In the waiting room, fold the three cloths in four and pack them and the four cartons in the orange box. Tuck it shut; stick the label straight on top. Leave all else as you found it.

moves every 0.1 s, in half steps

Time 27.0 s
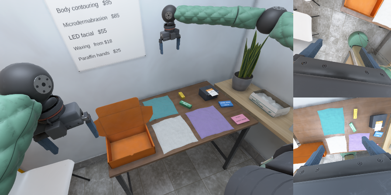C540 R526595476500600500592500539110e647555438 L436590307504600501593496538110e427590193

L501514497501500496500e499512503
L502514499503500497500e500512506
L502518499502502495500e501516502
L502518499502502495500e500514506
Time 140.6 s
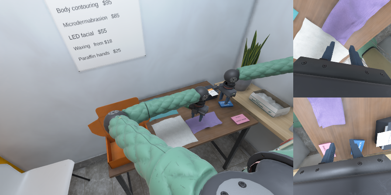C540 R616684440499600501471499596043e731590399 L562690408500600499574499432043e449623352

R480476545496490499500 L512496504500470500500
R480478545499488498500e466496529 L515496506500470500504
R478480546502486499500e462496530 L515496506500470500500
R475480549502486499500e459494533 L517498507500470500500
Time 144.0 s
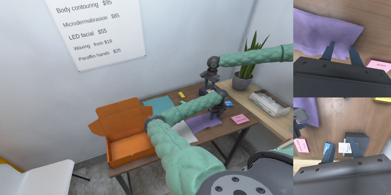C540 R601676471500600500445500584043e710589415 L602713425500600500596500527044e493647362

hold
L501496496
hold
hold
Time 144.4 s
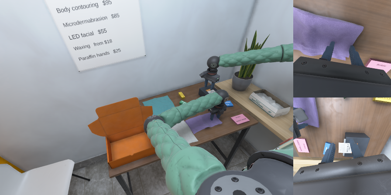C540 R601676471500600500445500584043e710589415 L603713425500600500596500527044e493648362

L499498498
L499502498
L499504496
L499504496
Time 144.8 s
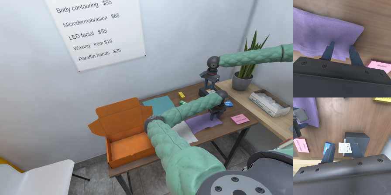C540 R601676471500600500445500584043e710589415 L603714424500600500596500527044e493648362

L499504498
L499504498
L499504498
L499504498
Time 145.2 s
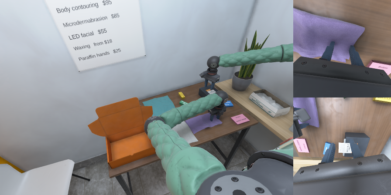C540 R601676471500600500445500584043e710589415 L603715425500600500596500527044e493649361

L499504498
L499506496
hold
hold
L499506496498500501492
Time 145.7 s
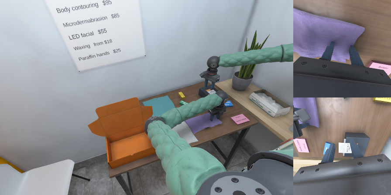C540 R601676471500600500445500584043e710589415 L603715425500600500596500527044e493649361

L497504497
L497504497500500500490
L494504496500500500495
L494504496500500500490
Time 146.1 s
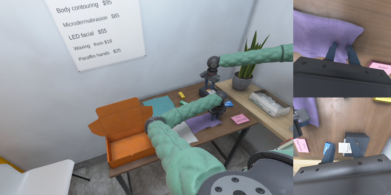C540 R601676471500600500445500584043e710589415 L603715425501600500596499527032e493649361

L494504496
L494504496501500502496
hold
L495504498500500500493
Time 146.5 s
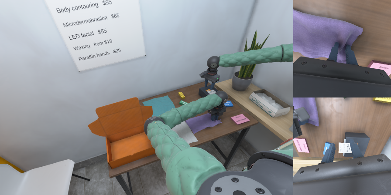C540 R601676471500600500445500584043e710589415 L602715424500600500596500527022e493649361

L494504496
L492504496498500501494
hold
L495504498501500502497
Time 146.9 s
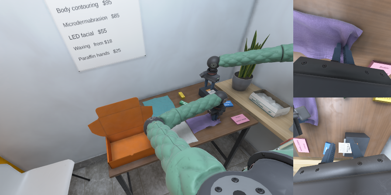C540 R601676471500600500445500584043e710589415 L602715424501600500596499527010e492649361

L494504496
hold
L494504496
hold
hold
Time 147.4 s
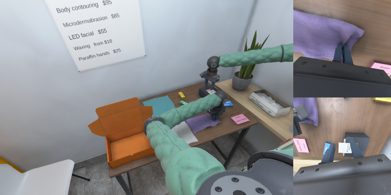C540 R601676471500600500445500584043e710589415 L601715424500600500596500527005e492649361

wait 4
L497504497498500501507
L497502497
L499502498500500500513
hold
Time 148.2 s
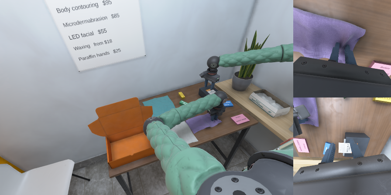C540 R601676471500600500445500584043e710589415 L601715424500600500596500527017e492649361

L501500497500500500507
L502500499
L502500499500500500507
L501500497
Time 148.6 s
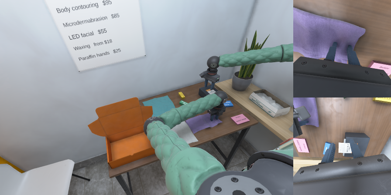C540 R601676471500600500445500584043e710589415 L602715424501600500596500527031e492649361

L501500497501500502507
L504500499
L504500499500500500507
hold
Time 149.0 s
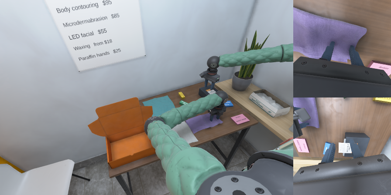C540 R601676471500600500445500584043e710589415 L602715425500600500596500527044e493649361

L501500497
hold
hold
hold
L499494498
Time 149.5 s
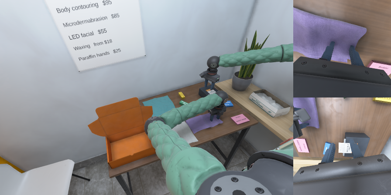C540 R601676471500600500445500584043e710589415 L603715425500600500596500527044e493649361

L499492498
L499488498
L499482496
L497482497
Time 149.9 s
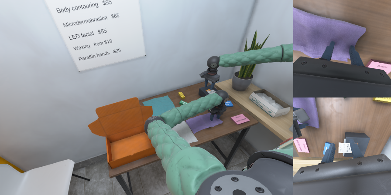C540 R601676471500600500445500584043e710589415 L603714425500600500596500527044e493648361

L499486498
L504490501
L511492501
L511494501
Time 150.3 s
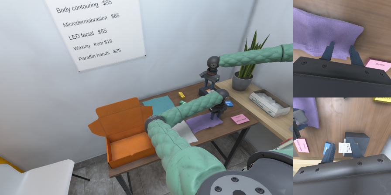C540 R601676471500600500445500584043e710589415 L603712425500600500596500527044e494648362

L508496499
L504496499
hold
hold
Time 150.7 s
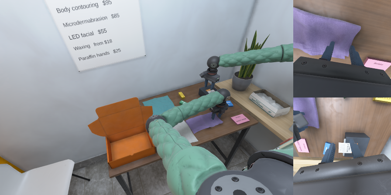C540 R601676471500600500445500584043e710589415 L605711425500600500596500527044e495648362

hold
L504504501499498504508
L510510503498498507500
L509508501
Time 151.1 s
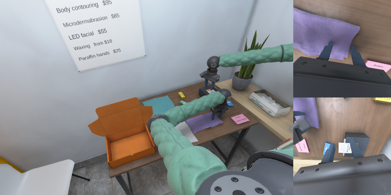C540 R601676471500600500445500584043e710589415 L606713426497600499596503528052e498648363

L504500499501500502500
hold
hold
hold
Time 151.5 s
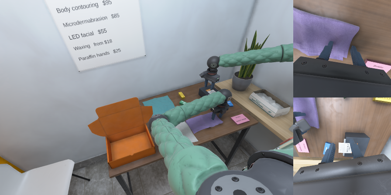C540 R601676471500600500445500584043e710589415 L606713426497600499596503528052e498648363

L499498498
hold
hold
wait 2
L499500496
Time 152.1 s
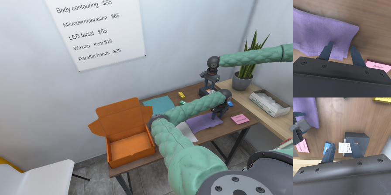C540 R601676471500600500445500584043e710589415 L606713426497600499596503528052e498648363

L499504496
L499506498
L499506498
L499504498
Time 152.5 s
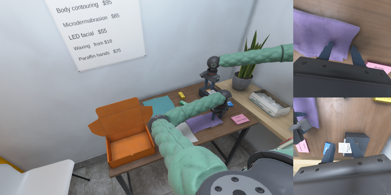C540 R601676471500600500445500584043e710589415 L606715426497600499596503528052e499648363

L497506497
L497504499
L497506497
hold
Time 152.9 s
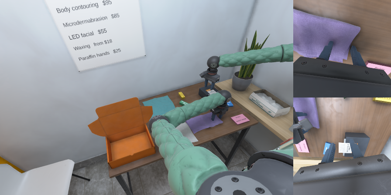C540 R601676471500600500445500584043e710589415 L606716426497600500596503528053e499649363

hold
L497506497499500503494
hold
L494506496499500503491
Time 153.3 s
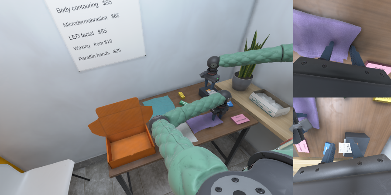C540 R601676471500600500445500584043e710589415 L607716426497600499596503528047e499649363

L490506495
L487506494501500502490
L487504494501500502490
L492504494499500503496
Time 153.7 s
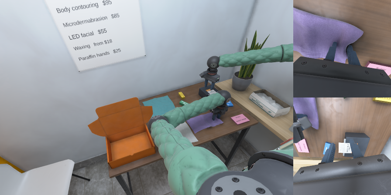C540 R601676471500600500445500584043e710589416 L605716426497600500596503528032e498649362

L494504496
L494504496500498500494
L492504496
L492504494500500500494
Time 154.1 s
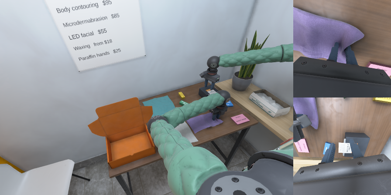C540 R601676471500600500445500584043e710589415 L604716425496600499596504529021e497649362

hold
L494504496500500500494
L494504496
L492504494500500500495
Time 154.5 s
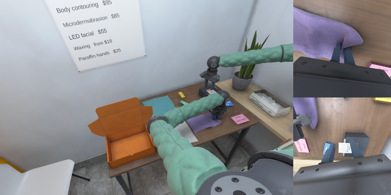C540 R601676471500600500445500584043e710589415 L603715425496600499596504528012e496649362

L492504494
L492504494
L492504494
hold
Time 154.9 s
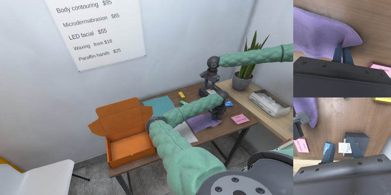C540 R601676471500600500445500584043e710589415 L602715425496600499596504528007e495649362

L494504496
hold
hold
L497506497
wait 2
L497492497
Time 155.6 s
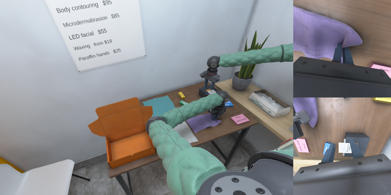C540 R601676471500600500445500584043e710589415 L602715425496600499596504528006e495649362

L494484496501500497500
L494472496501500497495
L492458494501500497500
L494446494501502496500
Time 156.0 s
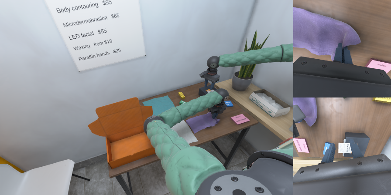C540 R600676471500600500445500584043e710589415 L600709424498600500596502528003e492648361

L489444493501502496500
L485446493
L481448494e484478508
L479448495e482476508
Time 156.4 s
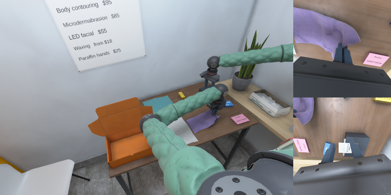C540 R601676471500600500445500584043e710589415 L597699424500600500596500527003e487644362

L476448491e480478505
L473450490e479482501
L471450489e477480502
L469450490
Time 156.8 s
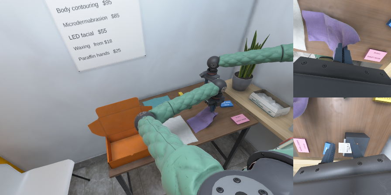C540 R601676471500600500445500584043e710589415 L592689422500600500596500527003e481640362

L467452490
L466454488
L466454488
L466454488
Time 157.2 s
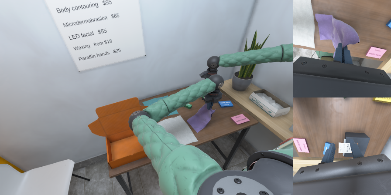C540 R601676471500600500445500584043e710589415 L585679420500600500596500527003e475636361

L466456486500498500500
L463456485
L461456486500498500500
L462454483
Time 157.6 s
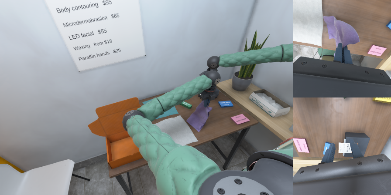C540 R601676471500600500445500584043e710589415 L578671418500600500596500529003e468633359

L460456482500498500500e468478492
L460460482
L456462483500498500500
L458466483500498500500e463466492
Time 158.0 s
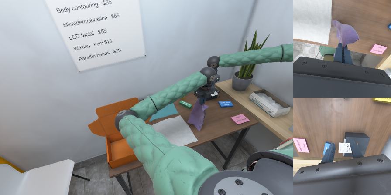C540 R601676471500600500445500584043e710589415 L569663415500600500595500530003e460629357

L457472481500498500500e456446494
L456476482e458456489
L453482480e461478480
L455486480
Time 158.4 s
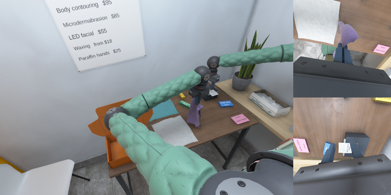C540 R601676471500600500445500584043e710589415 L560659412500600500595500530003e450620354

L452486478
L450486479
L450488479500498500500
L448490478
